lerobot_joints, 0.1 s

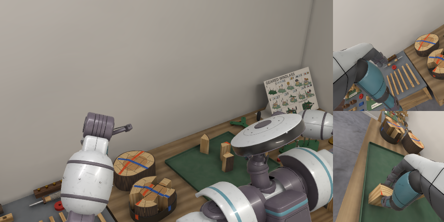R joints 117 92 -101 119 117 -56 -56, 511 -400 108, 1 3 -100, 32 95 3, 29, tips 21 31 154, 30 81 155, 6 81 155. L joints 106 94 -29 122 100 -101 31, 433 477 515, 0 0 -100, -100 0 0, 119, tips 21 14 152, 30 -130 154, 6 -130 154. Torso joints 458. Base. Camera -606 812 1368, 73 -44 -52, -52 -85 -1
{"right_j1.pos": 117.2, "right_j2.pos": 91.8, "right_j3.pos": -101.4, "right_j4.pos": 118.9, "right_j5.pos": 116.7, "right_j6.pos": -55.9, "right_j7.pos": -56.1, "right_grip.pos": 25, "right_thumb_x.pos": 21.3, "right_thumb_y.pos": 31.3, "right_thumb_z.pos": 153.9, "right_index_x.pos": 30.1, "right_index_y.pos": 81.0, "right_index_z.pos": 155.0, "right_middle_x.pos": 5.6, "right_middle_y.pos": 81.3, "right_middle_z.pos": 154.7, "left_j1.pos": 106.1, "left_j2.pos": 93.6, "left_j3.pos": -29.4, "left_j4.pos": 122.2, "left_j5.pos": 100.0, "left_j6.pos": -100.8, "left_j7.pos": 31.0, "left_grip.pos": 100, "left_thumb_x.pos": 21.4, "left_thumb_y.pos": 13.7, "left_thumb_z.pos": 151.9, "left_index_x.pos": 29.9, "left_index_y.pos": -129.6, "left_index_z.pos": 153.6, "left_middle_x.pos": 5.8, "left_middle_y.pos": -130.1, "left_middle_z.pos": 154.5, "t1.pos": 457.7, "forward.pos": 0.0, "left.pos": 0.0, "turn_left.pos": 0.0}

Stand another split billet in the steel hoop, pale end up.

{"right_j1.pos": 117.2, "right_j2.pos": 91.8, "right_j3.pos": -101.5, "right_j4.pos": 118.9, "right_j5.pos": 116.7, "right_j6.pos": -55.9, "right_j7.pos": -56.1, "right_grip.pos": 11, "right_thumb_x.pos": 23.3, "right_thumb_y.pos": 50.3, "right_thumb_z.pos": 148.9, "right_index_x.pos": 30.1, "right_index_y.pos": 73.0, "right_index_z.pos": 152.1, "right_middle_x.pos": 5.6, "right_middle_y.pos": 78.3, "right_middle_z.pos": 152.7, "left_j1.pos": 106.1, "left_j2.pos": 93.6, "left_j3.pos": -29.4, "left_j4.pos": 122.2, "left_j5.pos": 100.0, "left_j6.pos": -100.8, "left_j7.pos": 31.0, "left_grip.pos": 100, "left_thumb_x.pos": 21.4, "left_thumb_y.pos": 13.7, "left_thumb_z.pos": 151.9, "left_index_x.pos": 29.9, "left_index_y.pos": -129.6, "left_index_z.pos": 153.6, "left_middle_x.pos": 5.8, "left_middle_y.pos": -130.1, "left_middle_z.pos": 154.5, "t1.pos": 457.7, "forward.pos": -0.1, "left.pos": 0.0, "turn_left.pos": 0.0}
